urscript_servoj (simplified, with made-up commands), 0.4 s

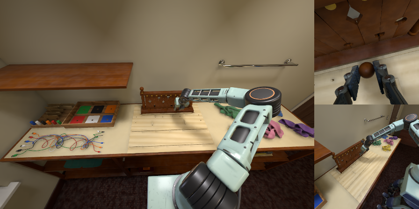R joints 54 71 63 104 79 -44 57, 630 -78 130, 43 0 -90, 1 -100 1, 31. Torso joints 454. Base. Camera 2 132 813, 71 -3 -70, -4 -100 0
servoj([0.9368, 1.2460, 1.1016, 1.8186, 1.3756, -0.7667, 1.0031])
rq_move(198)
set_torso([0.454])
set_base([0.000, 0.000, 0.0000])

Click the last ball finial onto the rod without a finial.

servoj([1.0739, 1.1678, 1.2232, 1.7356, 1.6474, -0.8198, 0.6648])
rq_move(218)
set_torso([0.455])
